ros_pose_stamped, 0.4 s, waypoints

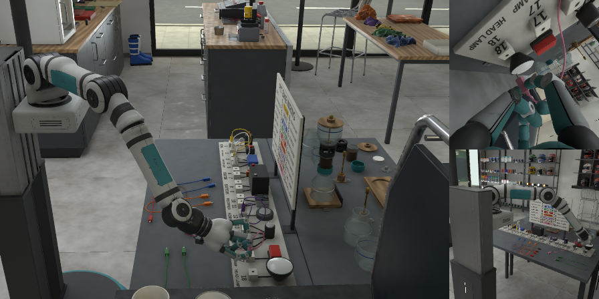R 718 -465 117, 83 4 -56, 56 3 83, 38, tips 0 28 99, 12 -2 142, 16 21 108, -16 21 108, -12 -2 143. Base. Camera 561 -1636 1022, 6 90 -44, 100 -6 2
pose: {position: {x: 0.7185, y: -0.4650, z: 0.1167}, orientation: {x: 0.608, y: 0.641, z: 0.337, w: 0.326}}
gripper: {position: 0.0383}
thumb: {thumb_x: 0.0000, thumb_y: 0.0281, thumb_z: 0.0995}
index: {index_x: 0.0118, index_y: -0.0025, index_z: 0.1423}
middle: {middle_x: 0.0157, middle_y: 0.0215, middle_z: 0.1083}
ring: {ring_x: -0.0162, ring_y: 0.0214, ring_z: 0.1084}
little: {little_x: -0.0121, little_y: -0.0019, little_z: 0.1425}
base: {forward: 0.0000, left: 0.0000, turn_left: 0.000}

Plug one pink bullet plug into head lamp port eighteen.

pose: {position: {x: 0.7254, y: -0.4702, z: 0.1110}, orientation: {x: 0.612, y: 0.631, z: 0.343, w: 0.331}}
thumb: {thumb_x: 0.0000, thumb_y: 0.0280, thumb_z: 0.0996}
index: {index_x: 0.0008, index_y: -0.0016, index_z: 0.1355}
middle: {middle_x: 0.0157, middle_y: 0.0217, middle_z: 0.1087}
ring: {ring_x: -0.0163, ring_y: 0.0219, ring_z: 0.1089}
little: {little_x: -0.0006, little_y: -0.0008, little_z: 0.1354}
